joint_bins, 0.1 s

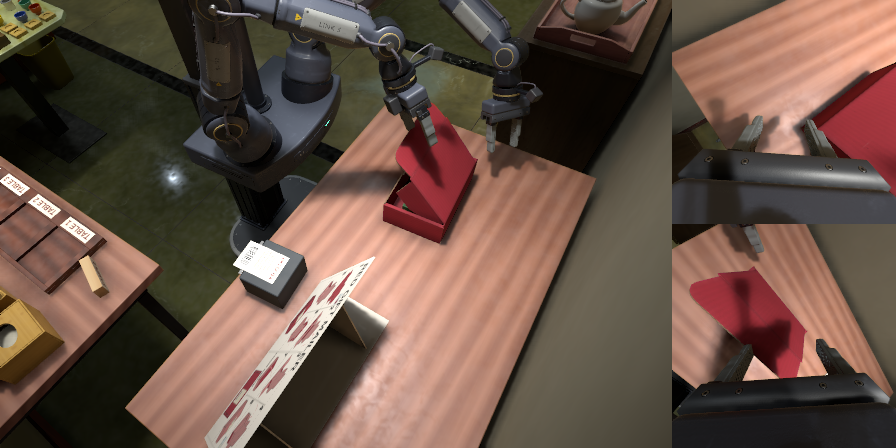R joints -44 27 -18 97 -28 47 -14, 509 -51 266, 42 1 -91, 75 -57 34, 91. L joints 9 55 18 64 -18 48 -32, 668 148 116, 26 -34 -90, -64 -76 10, 60. Torso joints 498. Base. Camera 739 -732 955, -33 45 -83, 86 50 -7

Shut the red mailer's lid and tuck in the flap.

125 126 126 133 124 123 132 211 121 139 129 114 128 139 123 139 128 128 128 128
